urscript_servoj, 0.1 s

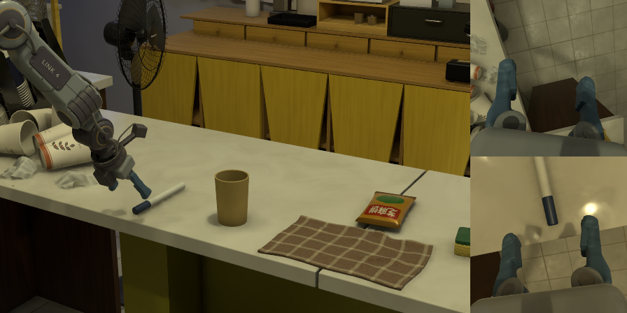R joints 120 9 -15 90 -16 2 -9, 516 -327 66, 53 0 -85, 0 -100 0, 72. L joints 157 13 53 88 26 -77 85, 330 19 407, -15 -35 -92, -89 45 -3, 72. Torso joints 665. Camera -634 -1315 685, 79 50 -35, 53 -85 -1
servoj([2.0889, 0.1563, -0.2699, 1.5795, -0.2781, 0.0428, -0.1599]) # right
rq_move(0) # right
servoj([2.7405, 0.2341, 0.9270, 1.5348, 0.4512, -1.3412, 1.4774]) # left
rq_move(0) # left
set_torso([0.665])

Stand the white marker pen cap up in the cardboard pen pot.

servoj([2.0721, 0.1597, -0.2657, 1.5612, -0.2781, 0.0462, -0.1589]) # right
